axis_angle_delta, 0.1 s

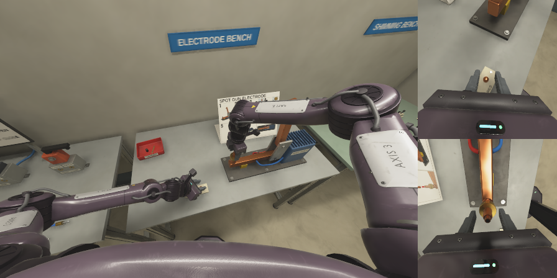R 541 -115 161, 1 -3 -100, -95 -32 0, 52. L 410 53 60, 42 -49 -77, -76 -65 0, 34. Base. Head 2 50. Camera 134 4 764, 64 2 -77, 3 -100 0

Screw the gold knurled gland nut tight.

right position: 0.0 0.0 -0.1
left position: 0.0 -0.1 0.0; rotation: -0.47 0.88 0.01 0.1; gripper: 3.0
base: 0.0 0.0 0.0
